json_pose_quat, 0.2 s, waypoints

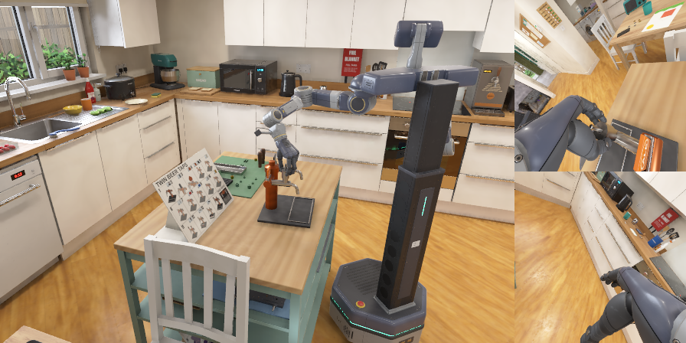R 331 -404 256, 0 0 -100, 100 0 0, 96, tips 15 -12 123, 21 106 124, 4 106 125, -13 107 122, -28 104 102. L 52 587 245, 0 0 -100, 96 27 0, 26, tips 16 -25 124, 24 -65 126, 6 -66 125, -10 -40 58, -21 -40 53. Base. Camera -1194 1183 877, 85 -32 -42, -35 -94 0
{"right": {"position": [0.331, -0.404, 0.256], "rotation": [0.001, -0.707, -0.707, 0.001], "gripper": 0.096, "thumb": [0.015, -0.012, 0.123], "index": [0.021, 0.106, 0.124], "middle": [0.004, 0.106, 0.125], "ring": [-0.013, 0.107, 0.122], "little": [-0.028, 0.104, 0.102]}, "left": {"position": [0.052, 0.587, 0.245], "rotation": [0.003, 0.606, 0.795, 0.000], "gripper": 0.026, "thumb": [0.016, -0.025, 0.124], "index": [0.024, -0.065, 0.126], "middle": [0.006, -0.066, 0.125], "ring": [-0.010, -0.040, 0.058], "little": [-0.021, -0.040, 0.053]}, "base": [0.000, 0.000, 0.000]}

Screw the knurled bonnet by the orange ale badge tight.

{"right": {"position": [0.330, -0.404, 0.256], "rotation": [0.001, -0.707, -0.707, 0.000]}, "left": {"position": [0.052, 0.587, 0.244], "rotation": [0.003, 0.754, 0.657, -0.001], "gripper": 0.011, "thumb": [0.017, -0.048, 0.118], "index": [0.022, -0.053, 0.122], "middle": [0.006, -0.056, 0.122], "ring": [-0.010, -0.041, 0.057], "little": [-0.021, -0.041, 0.053]}}
